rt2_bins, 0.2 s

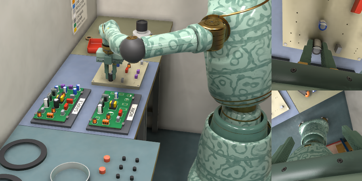R 402 -129 301, 0 0 -100, 0 -100 0, 110. L 533 256 22, 0 0 -100, -98 -21 0, 19. Base. Camera -228 1787 953, 33 -80 -51, -92 -39 1

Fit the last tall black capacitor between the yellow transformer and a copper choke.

0 128 128 128 128 128 128 0 128 128 130 128 128 128 255 128 128 128
